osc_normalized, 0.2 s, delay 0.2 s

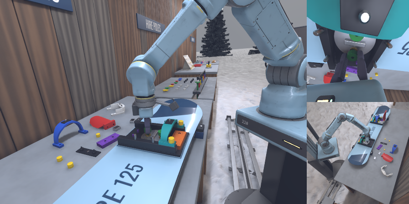R 617 -35 83, 0 -1 -100, 27 96 0, 24. Base. Camera 715 425 325, -25 -92 -30, -96 28 -7

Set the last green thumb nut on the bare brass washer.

[0.023, -0.031, 0.000, 0.001, -0.006, -0.693, 0.59, 0.000, 0.000, 0.000]
